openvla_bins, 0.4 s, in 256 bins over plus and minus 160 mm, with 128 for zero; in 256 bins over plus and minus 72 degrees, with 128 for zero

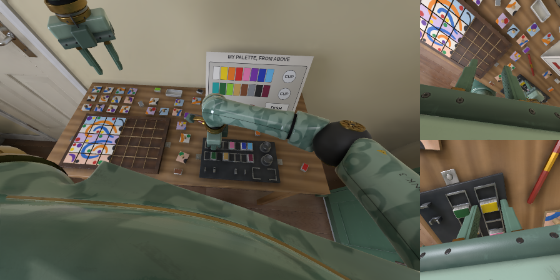R 17 9 616, 0 46 89, 7 -89 46, 37. L -284 -205 432, 0 48 88, 93 -33 18, 44. Base. Camera 583, 0 -47 -88

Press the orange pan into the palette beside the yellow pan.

153 112 114 128 128 129 86 128 128 128 128 128 128 101 128 128 128
